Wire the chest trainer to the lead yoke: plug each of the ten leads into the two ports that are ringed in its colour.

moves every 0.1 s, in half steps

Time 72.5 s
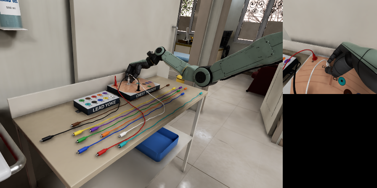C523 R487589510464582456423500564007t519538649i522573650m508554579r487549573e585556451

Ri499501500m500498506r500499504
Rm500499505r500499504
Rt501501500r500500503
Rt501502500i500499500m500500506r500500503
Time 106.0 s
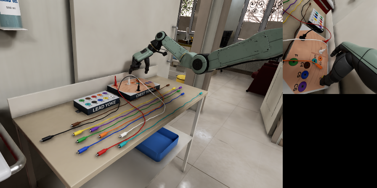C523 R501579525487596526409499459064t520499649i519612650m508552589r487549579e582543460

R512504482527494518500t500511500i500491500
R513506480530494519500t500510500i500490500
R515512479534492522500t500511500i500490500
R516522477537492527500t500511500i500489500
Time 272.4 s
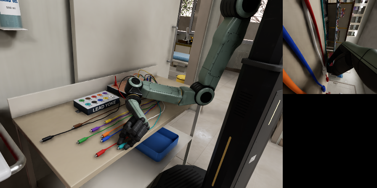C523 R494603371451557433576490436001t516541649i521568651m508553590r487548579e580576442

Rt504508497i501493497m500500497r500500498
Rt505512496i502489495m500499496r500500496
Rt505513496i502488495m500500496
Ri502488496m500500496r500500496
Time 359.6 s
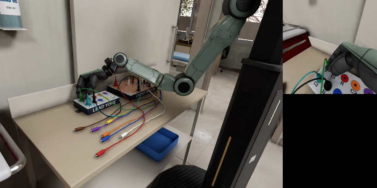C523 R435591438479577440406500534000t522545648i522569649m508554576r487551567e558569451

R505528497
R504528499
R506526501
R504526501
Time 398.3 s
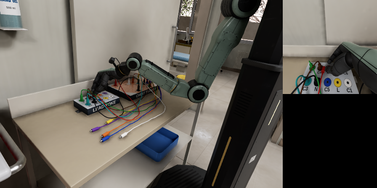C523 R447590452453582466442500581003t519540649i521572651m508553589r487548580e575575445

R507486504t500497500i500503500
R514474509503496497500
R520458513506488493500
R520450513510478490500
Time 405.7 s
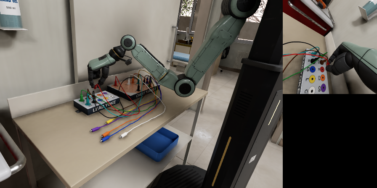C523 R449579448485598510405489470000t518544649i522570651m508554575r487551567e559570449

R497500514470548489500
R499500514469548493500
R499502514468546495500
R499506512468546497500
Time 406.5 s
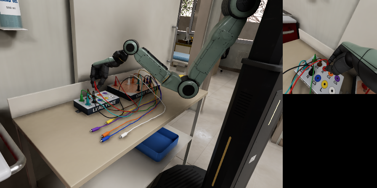C523 R449581452479593471411494545000t518544649i522570651m508554575r487551567e564571449

R504516509472548514500
R505516507474546517500
R505514505478538514500
R503512503485530513500
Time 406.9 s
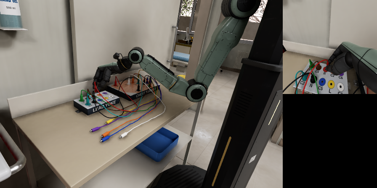C523 R449584453459584465431496572000t518544649i522570651m508554575r487551567e574574447

R502510500490520510500
R502508500492514506500
hold
hold
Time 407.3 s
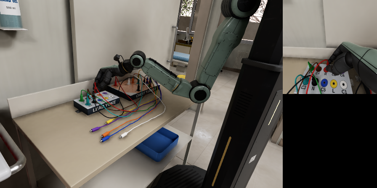C523 R449585453452581465437497578000t518544649i522570651m508554575r487551567e578575446

hold
R493502496494500492500t503519494i503481493
R486504491489500487500i503480493
R487506493492500490500
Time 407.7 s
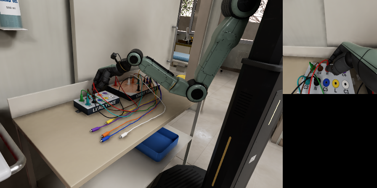C523 R447586452457581461437504578000t518545649i521570651m508554575r487551567e574574447

R495508497
R500508498
R502508500
R500510500
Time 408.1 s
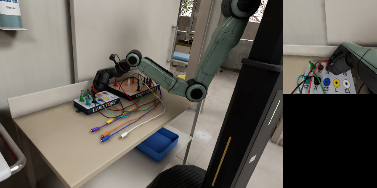C523 R447588452457581461438505578000t518544649i521570651m508554575r487551567e573574447

R498510500
R500508500
hold
hold
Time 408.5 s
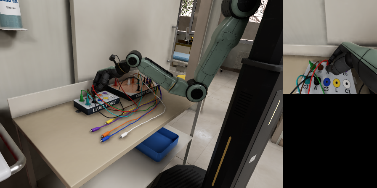C523 R447588452457581461438505578000t518544649i521570651m508554575r487551567e573574447

hold
R500508498t504525490i504475489
R500510498t504527490i505474489
Rt504527489
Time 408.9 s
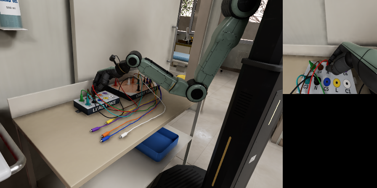C523 R447589452457581461438505578000t518545649i521569651m508554575r487551567e573574447

R500512500
hold
hold
R500512498t505530488i506470487
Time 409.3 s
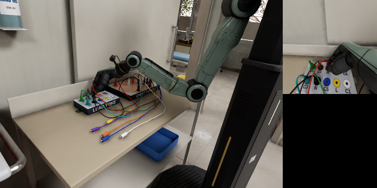C523 R447589452457581461438505578000t519545649i521569651m508554575r487551567e573574447

R500514498t505533486i506468485
R502516498498500498500t505533485i506467484
hold
R500514498
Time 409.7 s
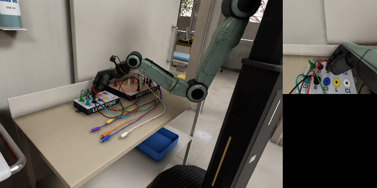C523 R447589452457581460438505578000t519545649i523569651m508554575r487551567e574574447

Ri505467484
hold
hold
R500518498t506537483i507463481
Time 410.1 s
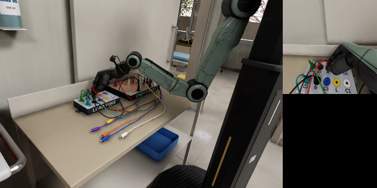C523 R447589452457581460438505578000t519545649i522569651m508554575r487551567e574574447

R500520498t506538482i507462480
R500522498
R500524498
hold
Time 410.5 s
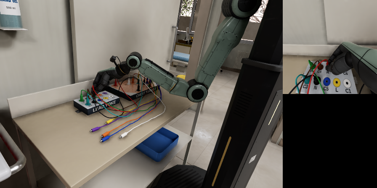C523 R447590452456581460438505578000t519545649i522569651m508554575r487551567e574574447

hold
R499524496t506541479i508459477
R497526495t506543478i508458476
R497526495t507543477i509457475
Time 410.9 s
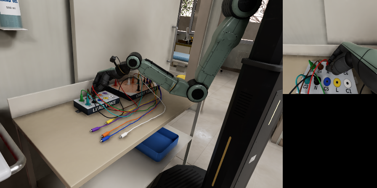C523 R447590451456580460438505578000t519545649i522569651m508554575r487551567e574574447

R499528494
hold
R503528497
R502522498
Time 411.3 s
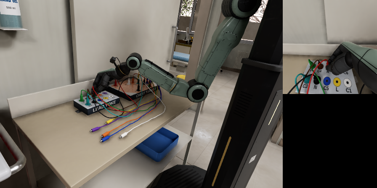C523 R447591451456581460438505578000t518546648i522569651m508554575r487551567e574575446

R504522501
hold
R504520501
R502520498
R501522496
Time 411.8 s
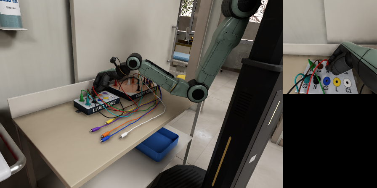C523 R447591452456581460438505578000t519546648i522569651m508554575r487551567e575575447

hold
hold
R501512496t503523491i504476490
R500504498t500501500i500499500
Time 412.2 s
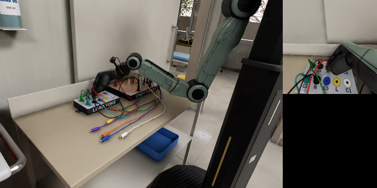C523 R447591451457581460438505578000t518545648i521570651m508554575r487551567e575575446

R500502498t500499500i500501500
hold
R504498501t501500499i500500499
R507488504t501499500
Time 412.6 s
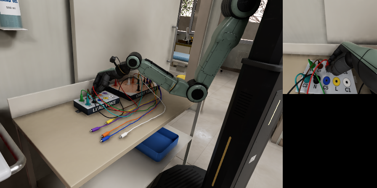C523 R448590452458581460438506578000t518544648i521573651m508554575r487551567e574575447

R513476505502494498500t501495500i500503499m500500501r500500501
R519468506505488497500t500493500i499505499m500500502r500498506
R522462501508476494500t500494500m500498508
R525460491512464491500i499501500m500499505r500499506
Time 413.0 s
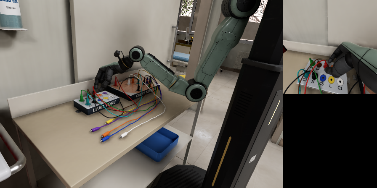C523 R452584452464584459430505571008t519538648i521577650m508553579r487549572e573574447

R525464479519452488500m500499508r500499507
R523470470522446486500i500498500m500500506
R521474464523442489500m500500506
R520480459525442491500i500499500r500500502
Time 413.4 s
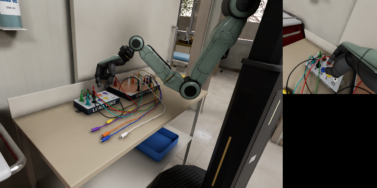C523 R459577445489593466406502535009t519537648i521576650m508552588r487548579e567572449

R520484457526442496500m500500502r500500501
R519486455525442498500t501500500
R519490455525444500500
R520492455524442503500
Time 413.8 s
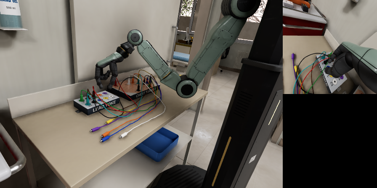C523 R463575437501598481400500497008t519537648i521576650m508552589r487548580e561570448

R520494455525442508500
R520496455524444510500
R522498456522444511500
R522500456520444513500
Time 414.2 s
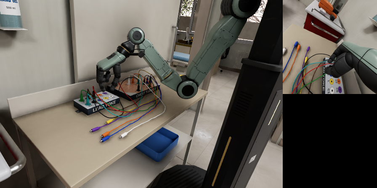C523 R468574428497600501411498454008t520537648i521576650m508552589r487548580e561570445

R522502458519444515500
R523504460518444519500
R523506460514442520500
R523508462512442521500
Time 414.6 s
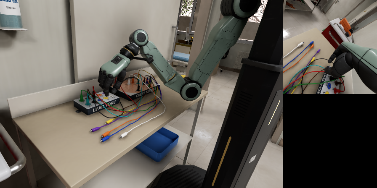C523 R472575418478597510445496417008t520537648i521576650m508552589r487548580e564572443

R521512464509444525500
R520514466507444524500
R522516468505444524500
R519516470502444525500
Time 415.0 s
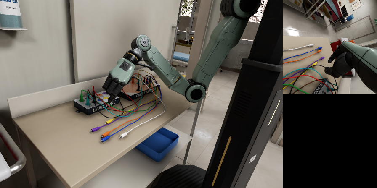C523 R476577410457590501486495401008t520537648i521576650m508552589r487548580e570574443

R517520471498444526500
R515522473494444525500
R515526473492442525500
R510528474490442524500
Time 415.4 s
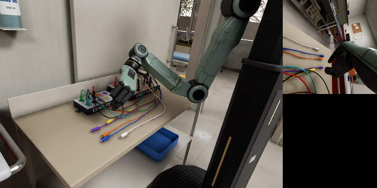C523 R479581403445581479525492404008t520537648i521576650m508552589r487548580e574574445

R506532475489444522500
R504534474485444521500
R500540475483444519500
R497546479482448516500
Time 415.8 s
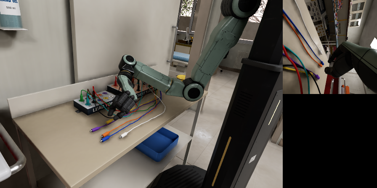C523 R480589396449568447565491425008t520537648i521576650m508552589r487548580e569573445

R494540482485458513500
R493532486488470509500
R496524491493478505500
R497516495495486503500
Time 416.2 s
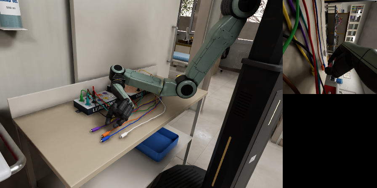C523 R479596392461557428584489446008t520537648i521576650m508552589r487548580e560570446

R497508497
hold
hold
R500510498502498500500i500499500
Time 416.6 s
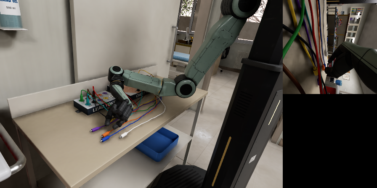C523 R479597392461557427584490447008t520537648i521576650m508552589r487548580e558569446

R499520496t500504500i501496500
R497520493502498498500
R499518494t500504500i501496500
R501514496t500503500i500496500
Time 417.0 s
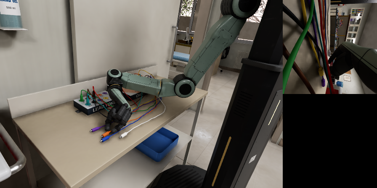C523 R478601390463558427585490448003t520540648i522572650m508552589r487548580e557569445

R502510500t500499500i499500500
Rt500504499i500496499m500500499r500500499
R500504500t501508498i501492498m500500496r500500496
Rt502511497i502489497
